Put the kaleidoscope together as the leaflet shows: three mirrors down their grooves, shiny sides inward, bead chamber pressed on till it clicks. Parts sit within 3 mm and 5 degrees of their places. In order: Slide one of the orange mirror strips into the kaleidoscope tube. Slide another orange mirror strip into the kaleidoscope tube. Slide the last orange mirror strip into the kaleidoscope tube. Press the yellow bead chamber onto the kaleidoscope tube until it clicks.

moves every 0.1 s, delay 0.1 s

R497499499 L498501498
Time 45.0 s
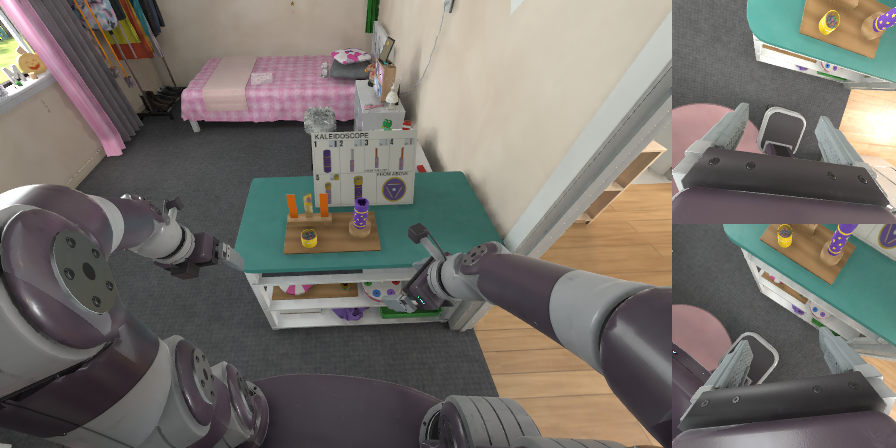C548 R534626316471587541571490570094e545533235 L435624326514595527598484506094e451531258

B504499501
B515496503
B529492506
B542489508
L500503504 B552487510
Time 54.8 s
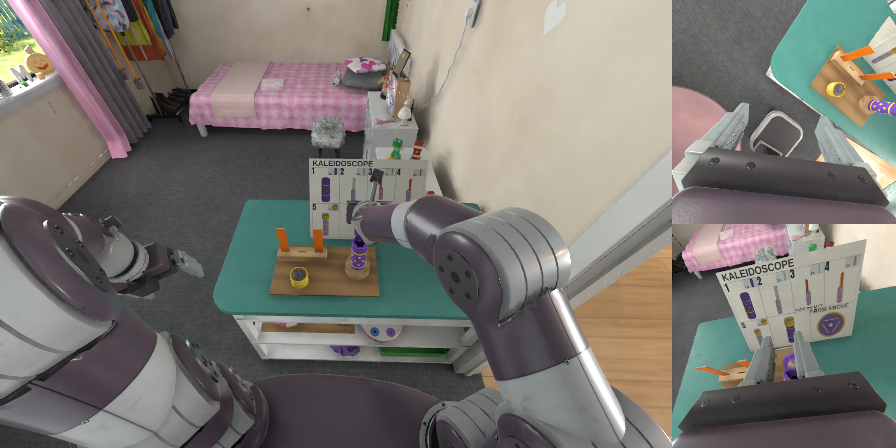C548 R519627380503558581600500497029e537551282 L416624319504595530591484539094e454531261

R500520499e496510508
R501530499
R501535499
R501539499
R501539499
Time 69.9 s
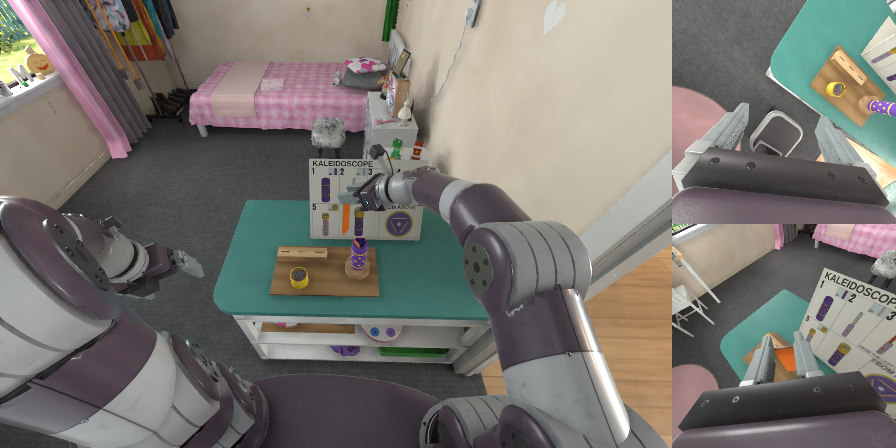C548 R511616377433556549559500581029e551557286 L416625319504595530591484539094e454531261

R526512493500493500500e512503510 Le500501500
R513508496
R504503498500499500500
hold
hold
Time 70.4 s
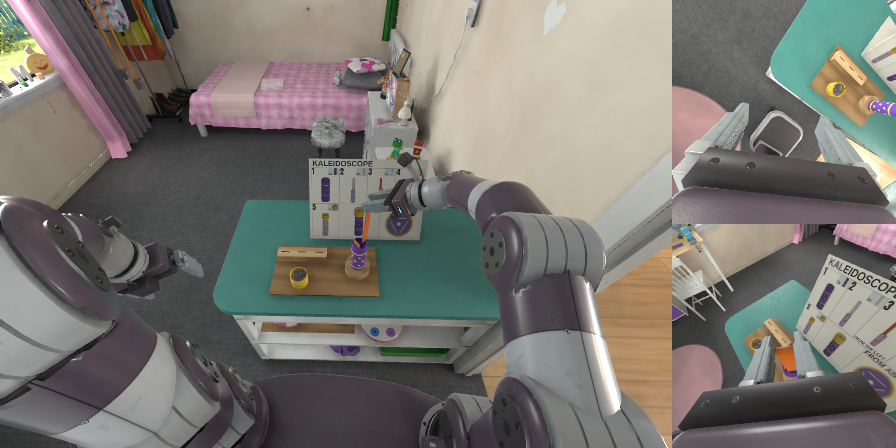C548 R521620374429556542551500586029e554558289 L416625319504595530591484539094e454531261

hold
R501499499
R501500498
R500501496500499499500
R500503495
R500504497
R501505498
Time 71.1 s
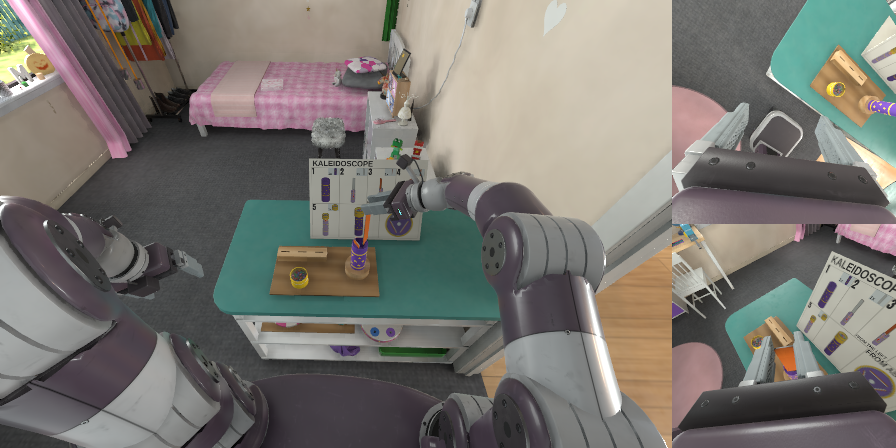C548 R521622373429557541550500586029e554558288 L416625319504595530591484539094e454531261

R500505499
R500505499
R500505499
R500506499
R500506499
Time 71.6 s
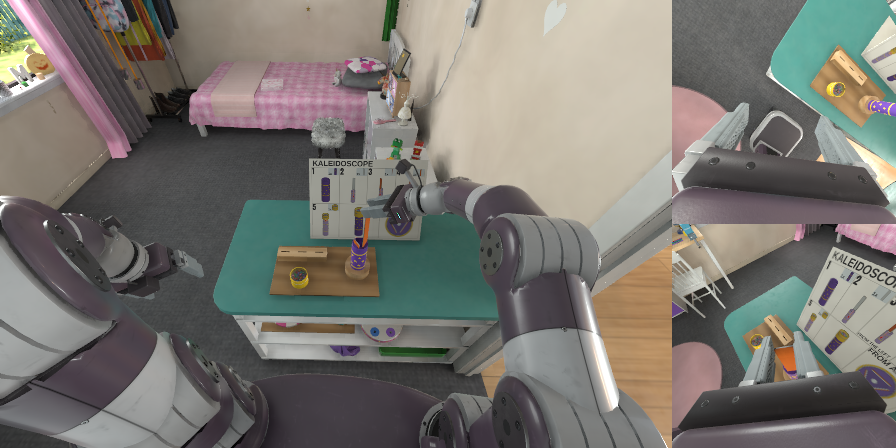C548 R520625373429557541550500586029e554560289 L416625319504595530591484539094e454531261

R500505499
R500504499
hold
hold
hold
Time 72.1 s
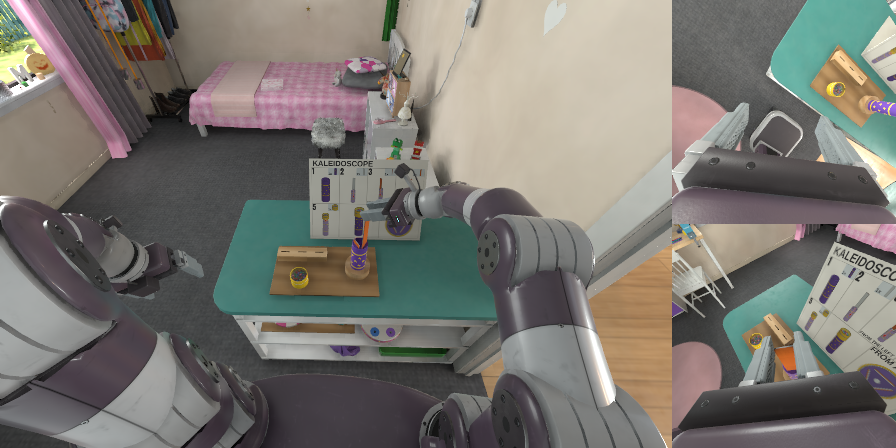C548 R520627373429557541550500586029e554560290 L416625319504595530591484539094e454531261

hold
hold
R500499499
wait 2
R500508499
R500519499
R500530499
R501536499
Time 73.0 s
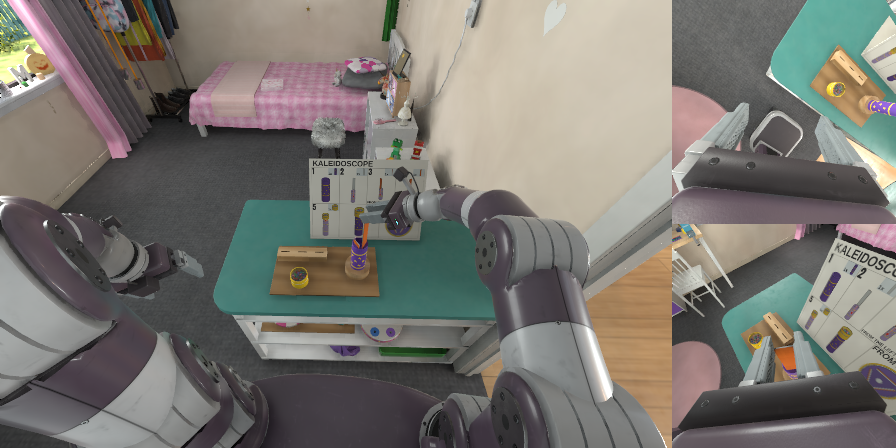C548 R520632373429557541550500587029e555564292 L416625319504595530591484539094e454531261

R501539499
R501539499
R501537499
R501534499
R501525499
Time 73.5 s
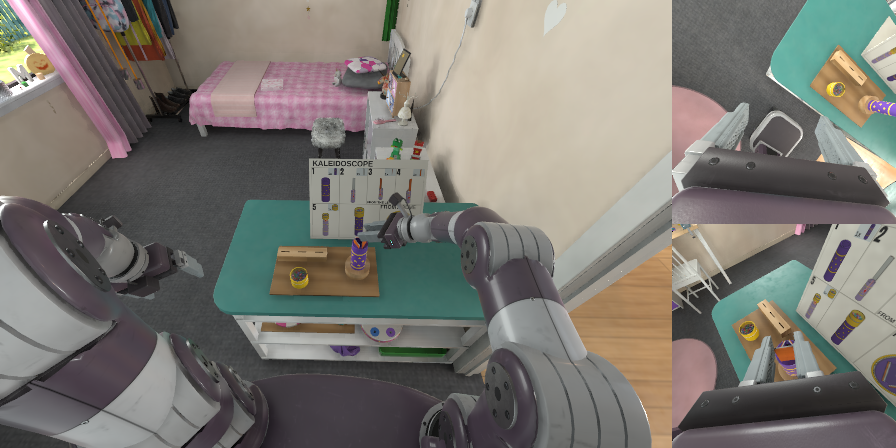C548 R520652373429557541550500587029e556575299 L416625319504595530591484539094e454531261

R501517498
hold
R500502498
hold
R500499499499500500500
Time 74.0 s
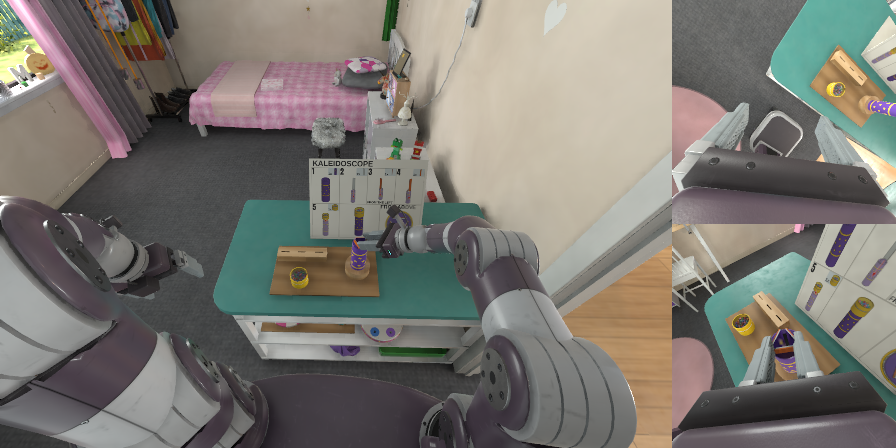C548 R520658373429557542550500586029e556578300 L416625319504595530591484539094e454531261

hold
R501499499
hold
R501499499500500500540
R500498499500500499540
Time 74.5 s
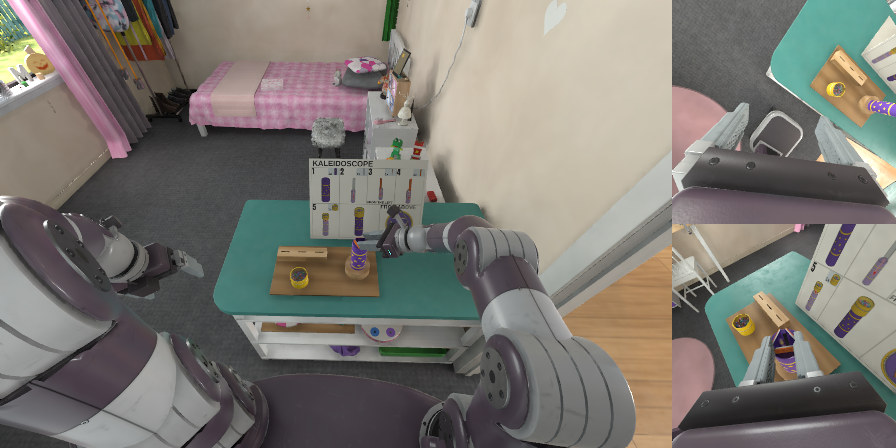C548 R520658373429557541550501586031e556578300 L416625319504595530591484539094e454531261

R500495499500500499540
R499486499500500500523
R496477498
R481473494500501500500
R464477489500502500500
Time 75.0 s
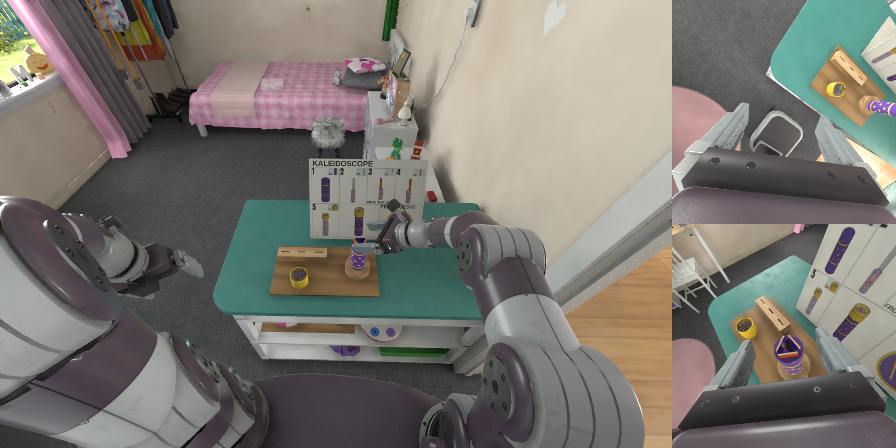C548 R517651372429557542551500586085e553572297 L416625319504595530591484539094e454531261

R451493486500502500500
R447510484500502500500
R450526485500502501500
R455536487500503501500
R460543488
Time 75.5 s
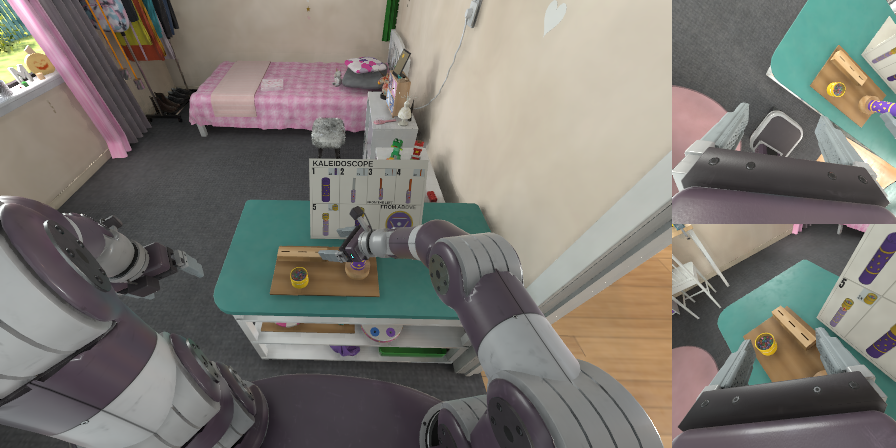C548 R492657366431557545555501584085e541575293 L416625319504595530591484539094e454531261

R464546488501503500500e477531507
R468546489e477532508 Le500500500
R471542490501502500500e478530508
R477533492e482525506 Le501501499
R485523494500502500500e487519503 Le500500500
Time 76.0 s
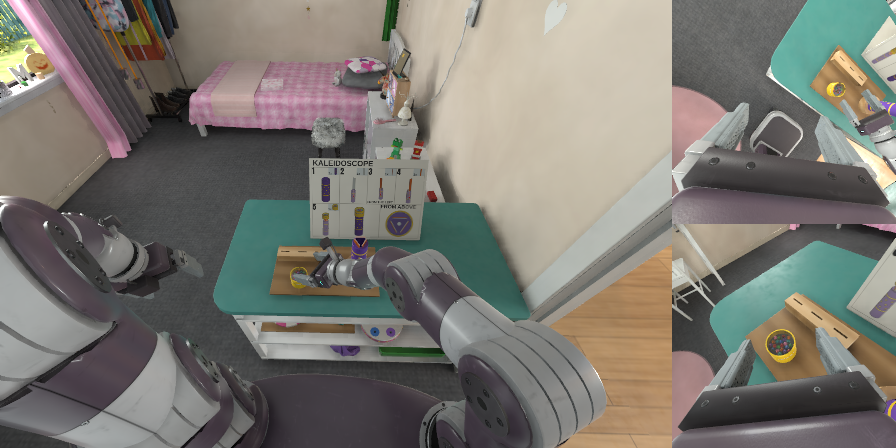C548 R475678361433557547558500582085e530589297 L416624319504595530591484539094e454531261

R493511497e493509502
Re498503502
R501500499
hold
R500500500
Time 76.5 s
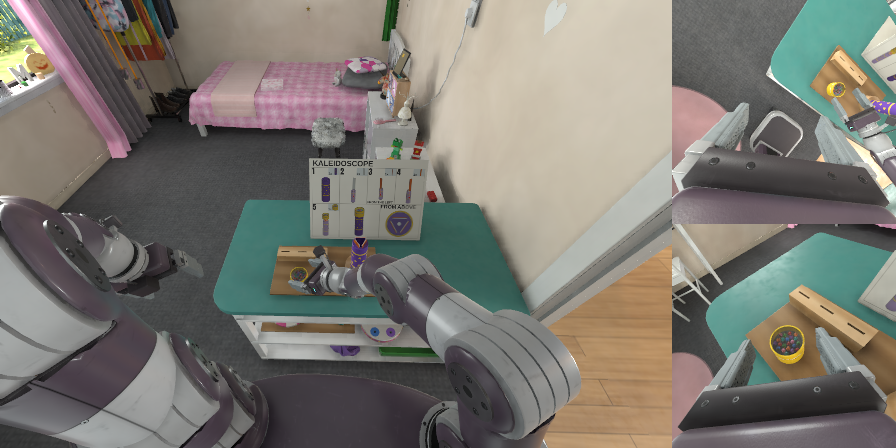C548 R473682361434557548559500581085e528592297 L416624319504595530591484539094e454531261

R496507503501500501500
R492515506
R490521508
R490522508
R492518507
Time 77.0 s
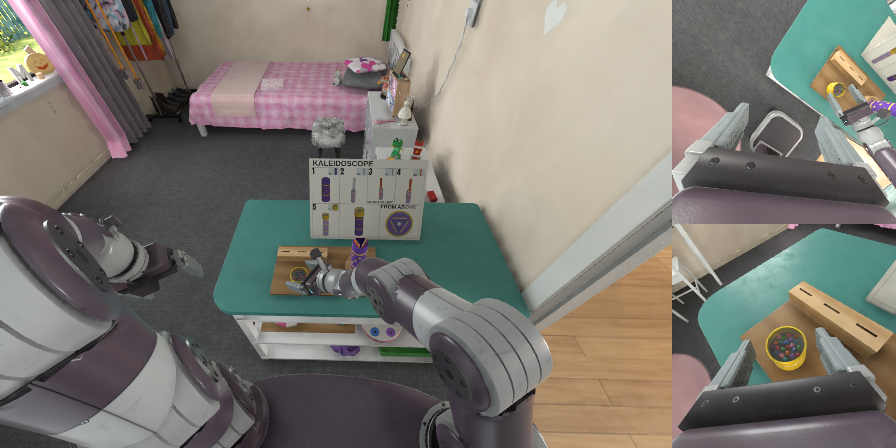C548 R469690364433556548558500581085e525601301 L416624319504595530591484539094e454531261

R495513505
hold
R500501500
hold
hold
R501499499500499500460
